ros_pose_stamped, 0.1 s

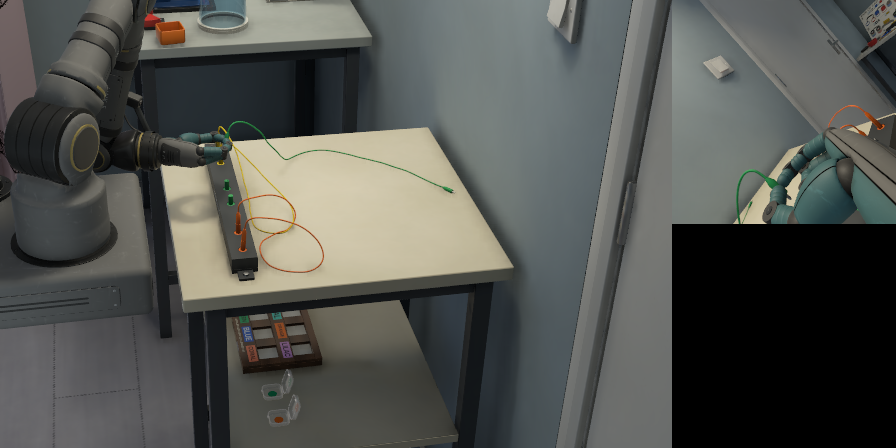R 328 223 115, 94 34 0, 34 -94 0, 0, tips 15 31 91, 16 44 91, 5 37 53. Base. Camera 131 -1402 965, 19 83 -52, 98 -21 3
pose: {position: {x: 0.3278, y: 0.2231, z: 0.1147}, orientation: {x: -0.696, y: -0.122, z: -0.698, w: 0.120}}
gripper: {position: 0.0000}
thumb: {thumb_x: 0.0150, thumb_y: 0.0309, thumb_z: 0.0905}
index: {index_x: 0.0159, index_y: 0.0442, index_z: 0.0910}
middle: {middle_x: 0.0052, middle_y: 0.0372, middle_z: 0.0531}
base: {forward: 0.0000, left: 0.0000, turn_left: 0.000}

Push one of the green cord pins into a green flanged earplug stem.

pose: {position: {x: 0.3277, y: 0.2233, z: 0.0774}, orientation: {x: -0.687, y: -0.142, z: -0.706, w: 0.099}}
thumb: {thumb_x: 0.0189, thumb_y: 0.0528, thumb_z: 0.0745}
index: {index_x: 0.0209, index_y: 0.0251, index_z: 0.0749}
middle: {middle_x: 0.0052, middle_y: 0.0373, middle_z: 0.0531}
base: {forward: 0.0000, left: -0.0002, turn_left: 0.000}
